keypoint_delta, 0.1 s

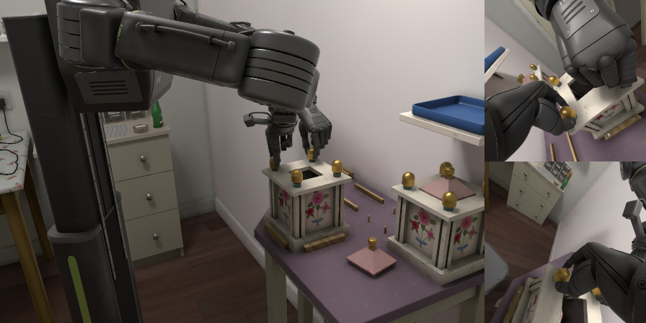R 54 381 929, 0 100 -3, -9 3 100, 9, tips 11 25 104, 14 55 105, 6 37 59, -9 34 54, -18 33 48. L 147 381 973, -1 100 2, -43 -2 90, 7, tips 14 -27 104, 14 -57 105, 5 -37 60, -8 -34 53, -17 -33 48. Base. Camera 555, -2 37 93, 100 6 0

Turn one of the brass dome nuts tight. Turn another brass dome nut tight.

R500499499486500514511499492t503515495i502484494m500500498r500500498l501500498 L501499501517500492488499502t501486495i502519493m500500498r500500499l500500498 B500500500
